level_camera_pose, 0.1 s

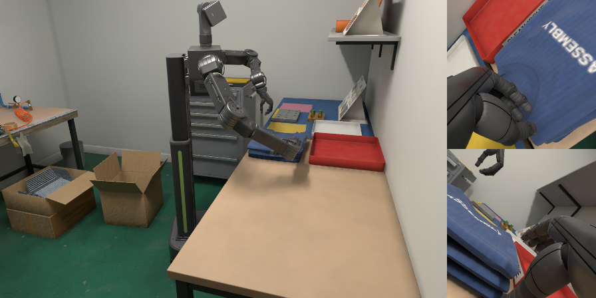R 319 608 1493, 20 77 61, 24 -64 73, 81, tips 12 -10 103, 18 89 104, 3 90 105, -11 90 102, -23 85 87. L 227 519 1867, -25 96 8, -92 -27 30, 11, tips 12 -27 105, 19 -51 106, 3 -50 105, -10 -50 102, -23 -52 92. Base. Camera 1496, -1 37 93, 100 2 0
R580652623520577561524436573081t500500500i500500500m500500500r500500500l500500500 L557630717475596508408473530011t500500500i500500500m500500500r500500500l500500500 B500500500

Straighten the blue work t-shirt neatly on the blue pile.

Ri500499500l499503498 L553637721482598506407481530017t500504500i499497500m500495500r500495500l500495500
